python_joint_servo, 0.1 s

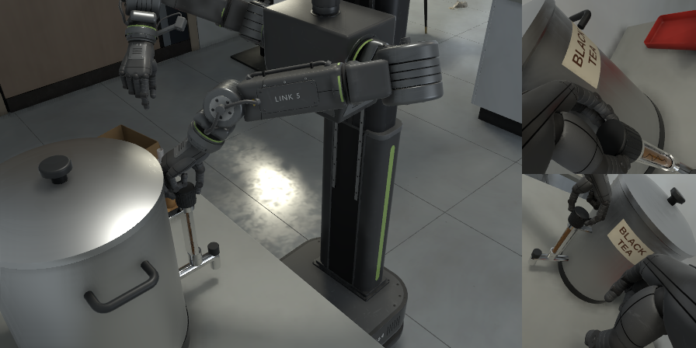R joints 121 51 -98 115 99 -62 25, 476 -109 342, 0 0 -100, 75 66 1, 22, tips 13 15 105, 13 63 105, 5 37 62, -8 34 56, -18 33 50. L joints 125 40 -123 102 100 -44 24, 557 118 269, -2 1 -100, -82 57 2, 32, tips 11 -17 104, 20 -61 105, 5 -62 105, -8 -34 53, -18 -33 48. Torso joints 687. Base. Camera 957 815 875, -52 -62 -59, -74 67 -4
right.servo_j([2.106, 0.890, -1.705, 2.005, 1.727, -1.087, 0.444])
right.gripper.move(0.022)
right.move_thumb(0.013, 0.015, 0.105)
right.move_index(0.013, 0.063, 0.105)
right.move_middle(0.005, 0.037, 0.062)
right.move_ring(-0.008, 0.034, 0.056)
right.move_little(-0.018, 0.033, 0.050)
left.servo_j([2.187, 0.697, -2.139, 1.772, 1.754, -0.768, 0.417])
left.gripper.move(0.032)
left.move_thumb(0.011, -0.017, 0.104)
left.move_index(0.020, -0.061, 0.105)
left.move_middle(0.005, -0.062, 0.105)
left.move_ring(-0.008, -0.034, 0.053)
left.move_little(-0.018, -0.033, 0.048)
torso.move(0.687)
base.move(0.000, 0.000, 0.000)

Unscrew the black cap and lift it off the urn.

right.servo_j([2.107, 0.890, -1.705, 2.007, 1.726, -1.087, 0.446])
right.move_index(0.012, 0.064, 0.105)
left.servo_j([2.267, 0.562, -2.196, 1.857, 1.427, -1.006, 1.342])
left.gripper.move(0.017)
left.move_thumb(0.014, -0.031, 0.101)
left.move_index(0.019, -0.052, 0.103)
left.move_middle(0.005, -0.053, 0.103)
left.move_ring(-0.008, -0.034, 0.052)
left.move_little(-0.018, -0.033, 0.046)
